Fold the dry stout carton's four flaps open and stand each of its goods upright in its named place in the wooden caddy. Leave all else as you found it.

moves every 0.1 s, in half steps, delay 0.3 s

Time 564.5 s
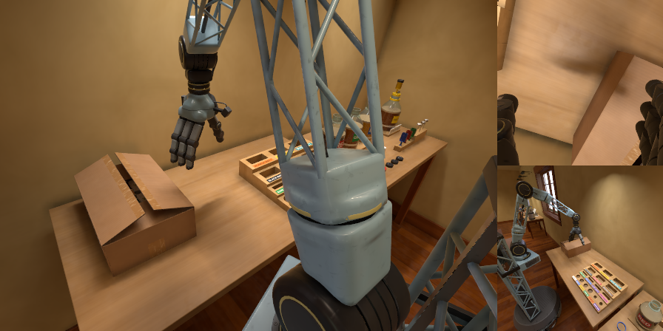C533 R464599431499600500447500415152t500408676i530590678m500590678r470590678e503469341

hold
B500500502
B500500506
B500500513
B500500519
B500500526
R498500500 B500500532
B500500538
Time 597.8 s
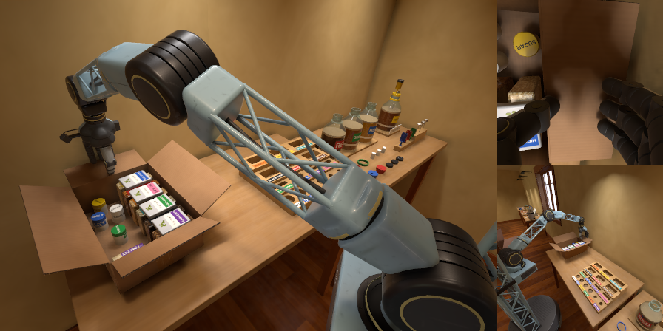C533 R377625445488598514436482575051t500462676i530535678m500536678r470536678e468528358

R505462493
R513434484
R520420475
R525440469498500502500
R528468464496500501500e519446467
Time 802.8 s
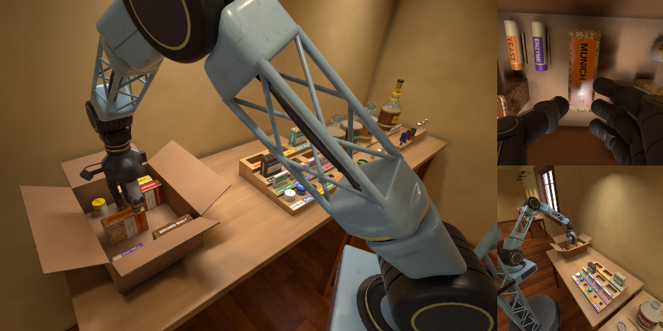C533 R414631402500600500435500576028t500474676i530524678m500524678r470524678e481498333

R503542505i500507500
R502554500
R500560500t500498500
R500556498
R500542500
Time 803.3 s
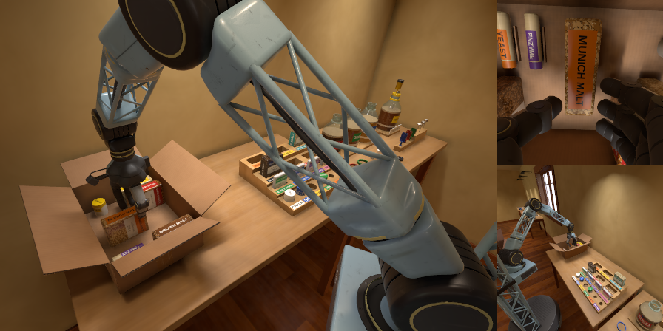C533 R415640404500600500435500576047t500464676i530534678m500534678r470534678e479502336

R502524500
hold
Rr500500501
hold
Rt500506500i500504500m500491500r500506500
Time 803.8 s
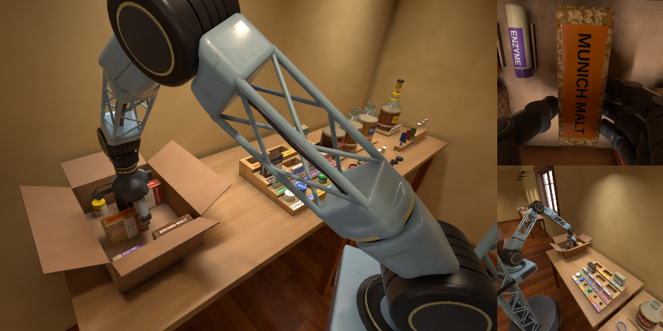C533 R415649404500600501435500576048t500463676i530534678m500534678r470534678e475506338

Rr500507499
Rm500491500r500506498
Rm500491499r500506498
Rt500504501m500490499
Rt500506500m500489498r500502500
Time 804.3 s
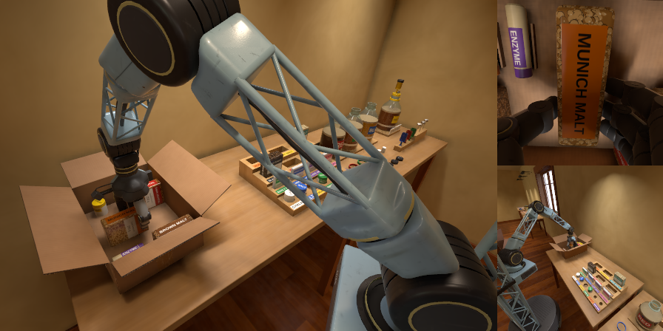C533 R415649404500600500435500576038t500467676i530537678m500528679r470539678e476506338

Rt500508499m500487496r500498502
Rt500510498r500494502
Rt500511497r500494502
Rt500512496m500487496r500494502
hold
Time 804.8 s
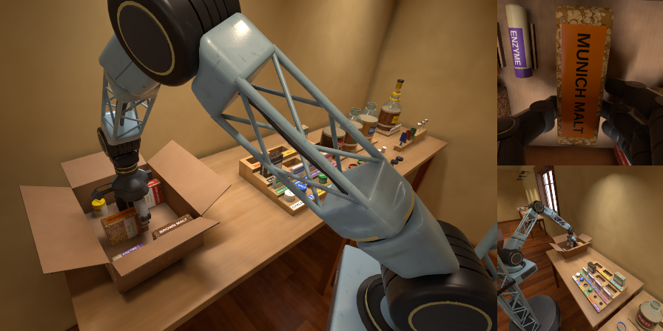C533 R415649404500600500435500576035t500468677i530538678m500526679r470541677e476506338

Rt500501499m500493497r500504498
Rm500490497
Rt500501499m500487496
Rt500504498m500487496r500506498
Rt500506498m500487496r500506499
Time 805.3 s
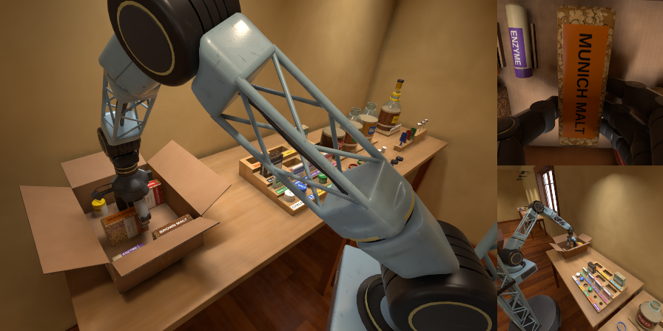C533 R415649404500600501435500576036t500467676i530538678m500527679r470537678e476506338

Rt500510498m500487496r500505500
R500498500
R500496500
Rt500503500m500497499r500494502
R500498500t500505500m500494499
Rt500507500m500491498
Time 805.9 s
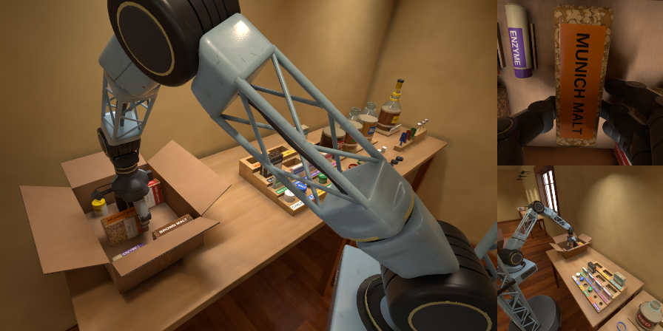C533 R415649404500600500435500576035t500467676i530538678m500525679r470543677e476506338

Rt500510499m500488497r500494502
Rt500511498m500487496r500496501
Rt500512496
Rt500512495r500501499
Rt500512494r500505498
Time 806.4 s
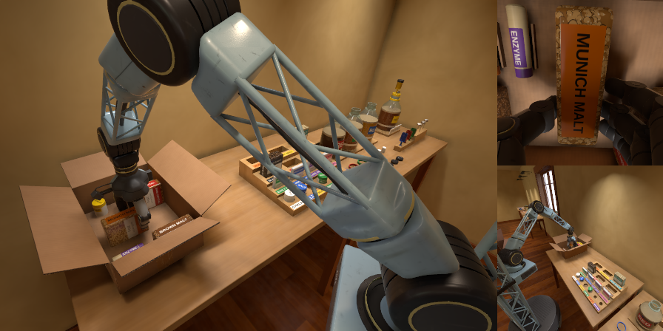C533 R415649404500600501435500576035t500468677i530538678m500527679r470535679e476506338

Rt500511494m500487496
Rt500510495r500506498
Rt500509497r500506499
hold
hold
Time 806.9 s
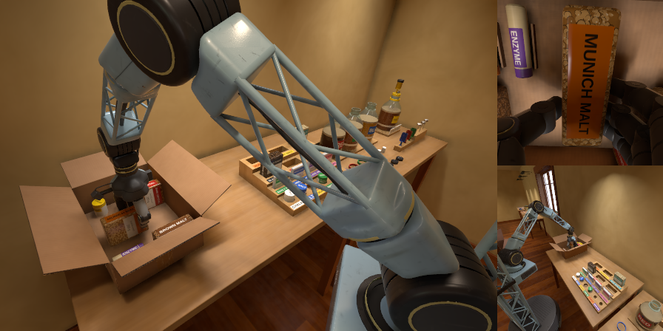C533 R415649404500600501435500576035t500471675i530538678m500528679r470537678e476506338

hold
hold
R498482498
R496464497e508486487
R495454495e510482485
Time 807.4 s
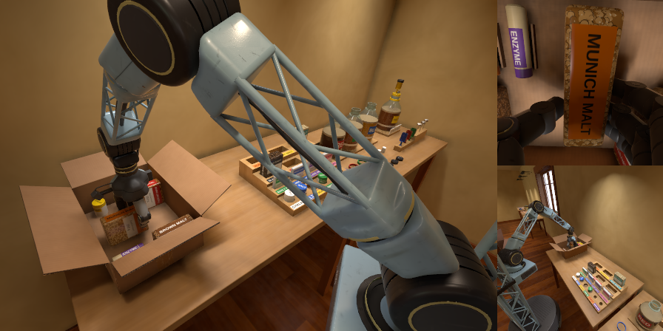C533 R415649404500600501435500576035t500471674i530538678m500529680r470541677e476506338

R493454495e512482488
R493452495t500497503m500490497r500494502e512482488
R495452495t500497504m500487496r500494502e514482488
R497456495t500498504m500487496e513482492
R498462500t500502502m500487496r500499500e511486494
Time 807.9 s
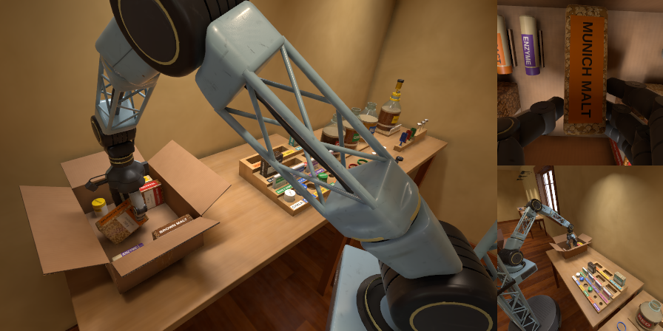C533 R414640403500600501435500576035t500470674i530538678m500529680r470542677e478502335

R500476500t500508499m500488496
Rt500514496
hold
Rt500506496m500500501
R500494500t500506496m500498500
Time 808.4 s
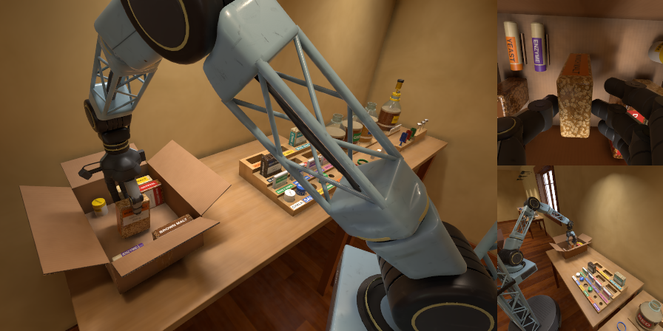C533 R413631402500600500435500576035t500464679i530538678m500522678r470537678e481498333

R500476500t500506495m500494499
R500452500t500508495m500490497
R500420500t500509496m500487496
R502394502t500510498
R507376507
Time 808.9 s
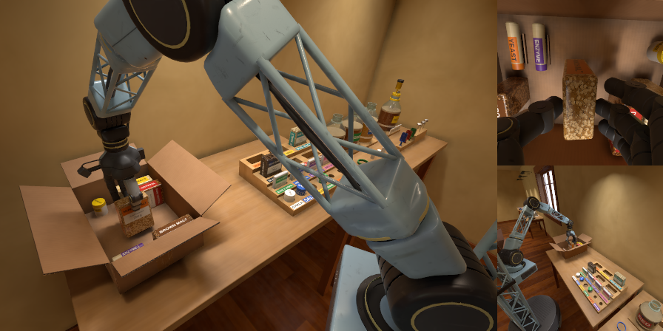C533 R413628402500600500435500576036t500468675i530538678m500527680r470537678e482497333

R518370517
R535378536498502500500
R553390553e545468509
R571414567
R583438579
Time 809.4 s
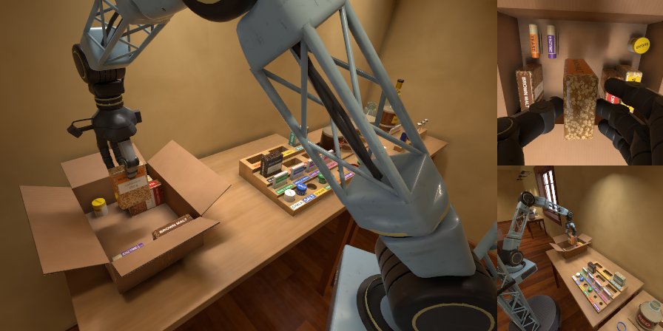C533 R417595406500600500435499576035t500469675i530538678m500527680r470537678e495485330

R594466589498502498500
R599484594
R599496592500502498500
R599498592500502500500
R597498594500502500500
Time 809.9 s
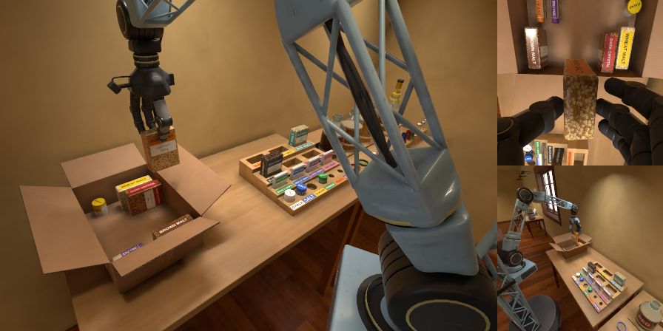C533 R440581427500600499436501577035t500469675i530538678m500527680r470537678e506480338

R597498594e513508545
R597498592500502498500
R599498592
R601498594500504500500
R599500592
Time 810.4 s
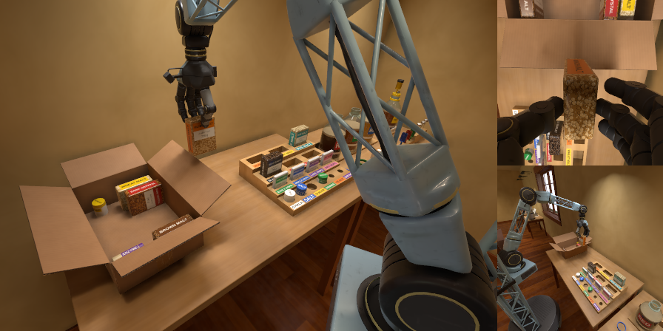C533 R466581452500600499437501577035t500469675i530538678m500527680r470537678e511481351

R596506589
R592512587502502498500
R589526582e511532562
R580542575e507536562
R566562561
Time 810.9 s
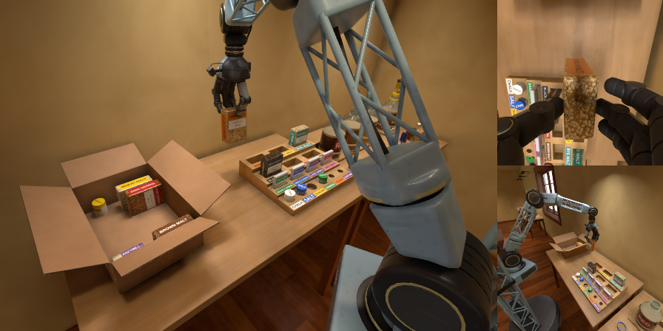C533 R492582476501600499438501579035t500469675i530538678m500527680r470537678e516487368

R551576548502502500500
R534584529
R520584517
R509570507
R502548500
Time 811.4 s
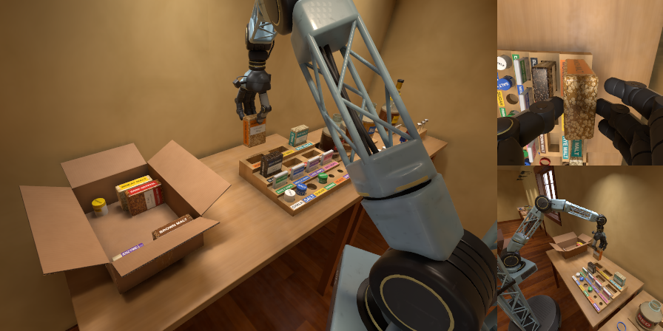C533 R508599492500600499440501580035t500469675i530538678m500527680r470537678e517496382

R500522498500500500500
R500504498
hold
hold
R512504500509500505500
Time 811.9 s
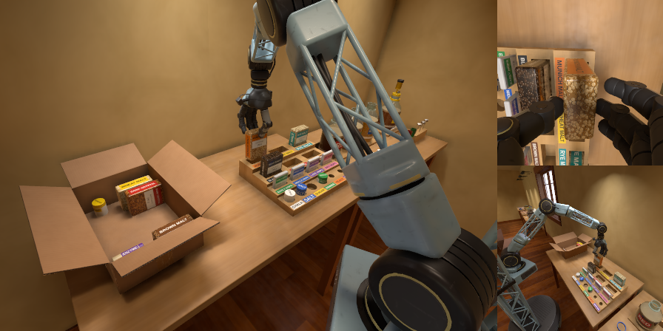C533 R509611493501600499439501580035t500469675i530538678m500527680r470537678e516500386

R522510501516500513500
R520510499
R506510499
R496514501500500500500
R500512500
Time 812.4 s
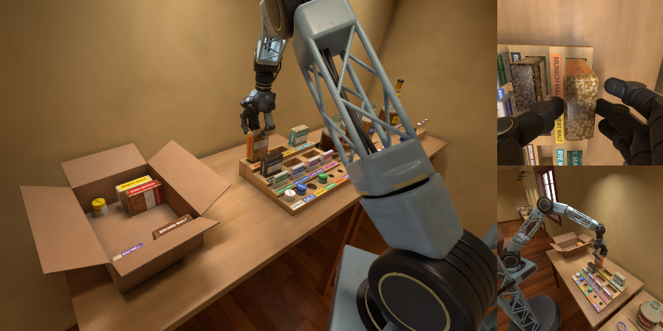C533 R512613493495600507440492579035t500469675i530538678m500527680r470537678e520496384

R504510499502500500500
R500514500e490506500
R496518497502500498500e486508500
R496522497503500496500
R499524496
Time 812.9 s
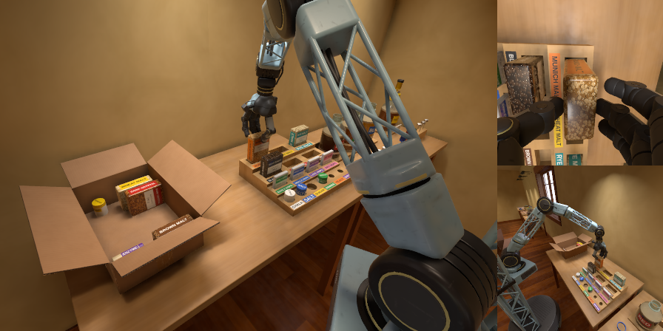C533 R512617494495600507440491579035t500469675i530538678m500527680r470537678e519497385

R500524498
R500522500
R500516500
R500508498
hold
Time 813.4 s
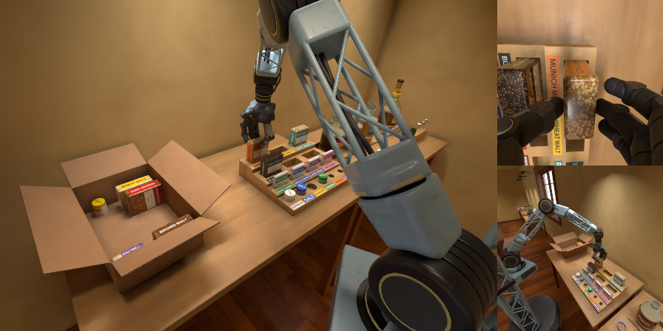C533 R512623493496600508440491579035t500469675i530538678m500527680r470537678e517499385

hold
hold
R500500500t500500501m500498499
Rt500499500m500499500
Ri500501500m500501500r500501500
hold
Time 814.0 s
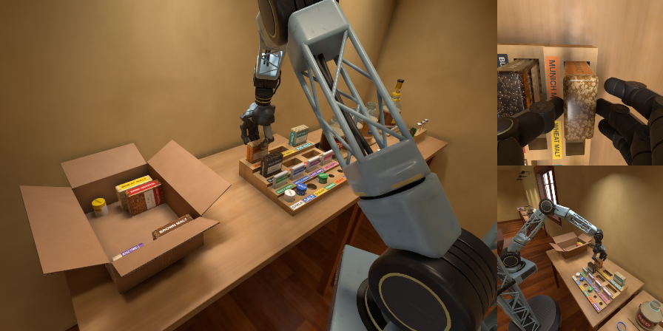C533 R512625493496600508440491579036t500469675i530538678m500527680r470537678e517500386

Rt500500499i500502500m500501500r500502500
Rt500499500i500502500m500501500r500502500
R498496500t500499500i500501500r500501500
R497480495i500499500r500499500
R494458489498500498500
R479440464497500495500i500498500r500498500
R459436439493498495500t500499500i500497500m500501499r500497500
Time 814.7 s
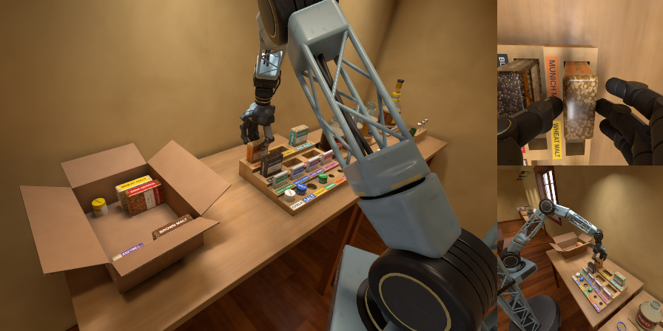C533 R511625493496600508440491579040t500466675i530540678m500529680r470539678e517500386

R442444414491498495500t500498501i500497500m500503499
R434458399489498492500i500496500m500506499r500498500e473464427
R428472390489498492500t500498501m500505499e469470424
R424480387489498492500
R424486387489500492500t500499500m500501500
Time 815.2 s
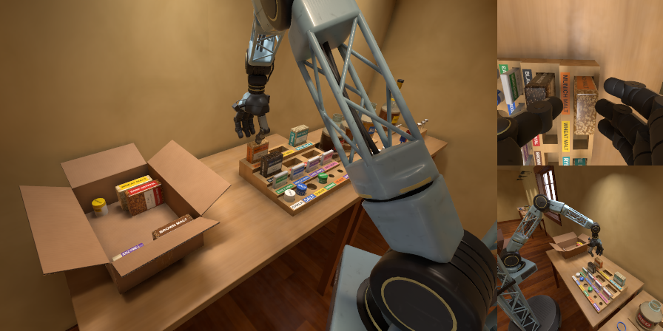C533 R504611481499600504439496579041t500466675i530537678m500530679r470536678e515492375

R426488388487498492500
R424490387487498492500
R426490386489498492500m500499500
R426490386489498492500
R426488388489498492500e480492446
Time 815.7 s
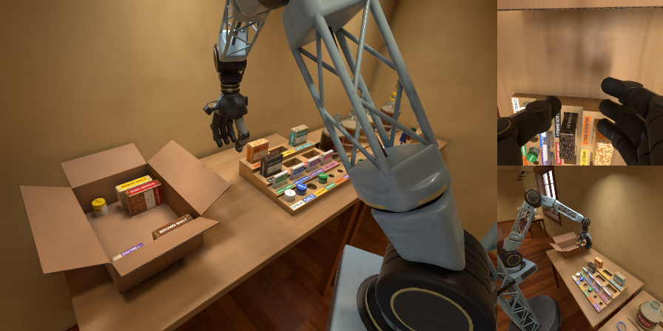C533 R485605452506600496438507578048t500464676i530534678m500535678r470535678e509484356

R426490390487498492500
R426494388487498492500
R426506388489500492500
R429524392489500494500
R436552401489498494500
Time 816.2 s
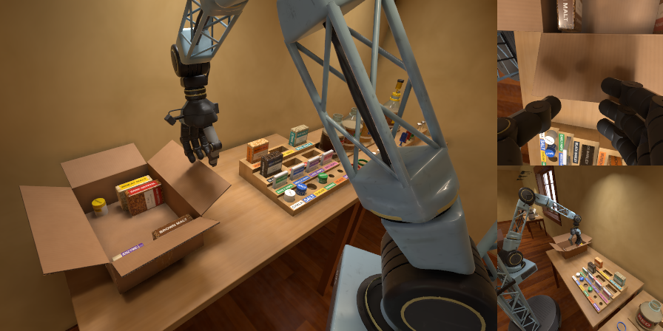C533 R464602418514598486437520575048t500463676i530534678m500535678r470535678e505481338

R446576419489498494500e445536488
R462592444491500495500
R478594468494500497500
R494576489
R498552498
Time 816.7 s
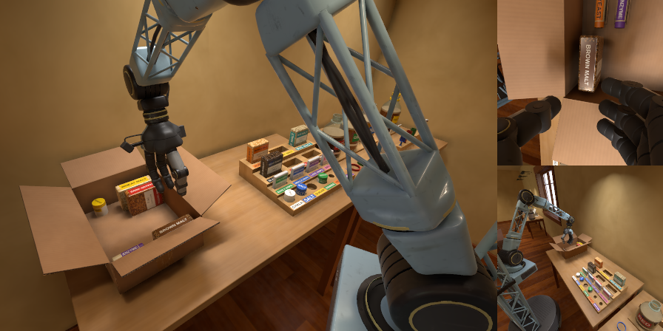C533 R447615392520595477438531572048t500463676i530534678m500535678r470535678e493488333

R500526500
hold
R502500500500500500500
hold
R500502500
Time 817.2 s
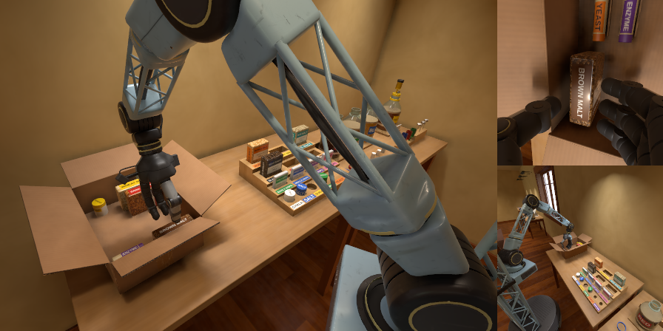C533 R445630390521595476438532572048t500463676i530534678m500535678r470535678e487493336

R500512500
R500526500
R500536500
R500536500
R500530500
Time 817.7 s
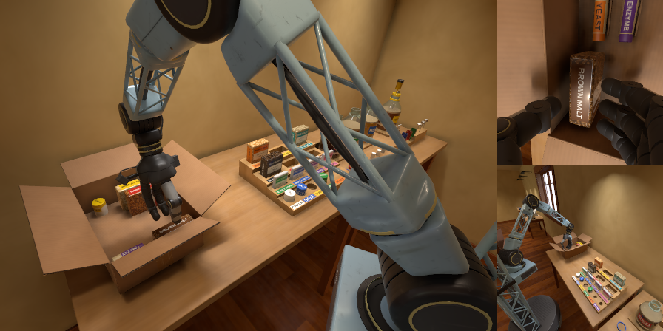C533 R445631390521595476438533572048t500463676i530534678m500535678r470535678e486494336

R500522500
R500510500
hold
hold
hold
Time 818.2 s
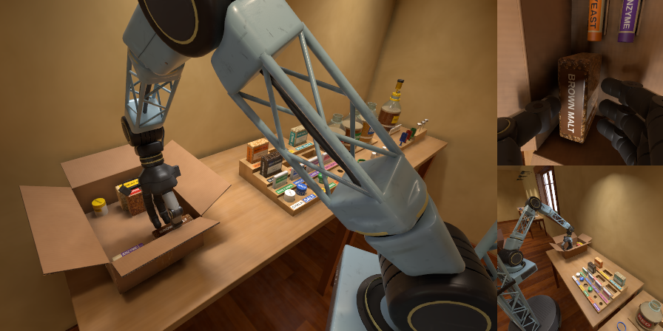C533 R445639390522594475438533572048t500463676i530534678m500535678r470535678e483497338

R498506502
R493510503
R485510508
R476508511
R470508514t500505500
R470508514t500507500e482518501
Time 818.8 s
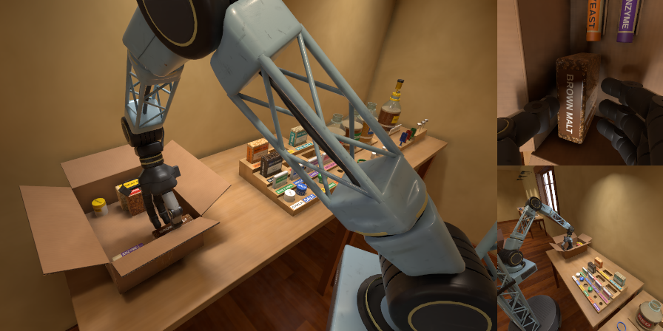C533 R445639390522594475438533571051t500460676i530534678m500535678r470535678e482499339

R470506514502500502500t500509500
R470506514t500511499
R470508514t500512499
R472506514t500512499
R480496509t500512499
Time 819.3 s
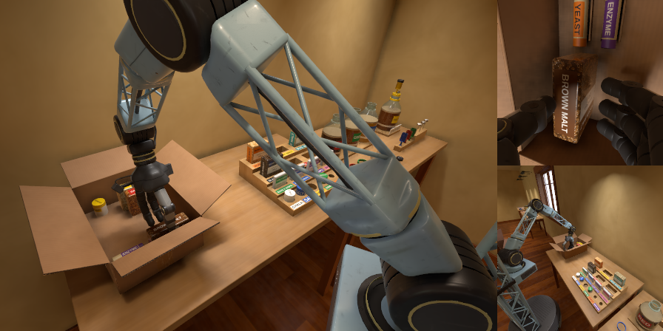C533 R438639393522594475438534571054t500457677i530534678m500535678r470535678e479502340

R493486505503500505500t500512498
R512480504513500510500t500510498
R525480506520500517500
R532478505523500520500t500498500
R531480507523500520500t500494501
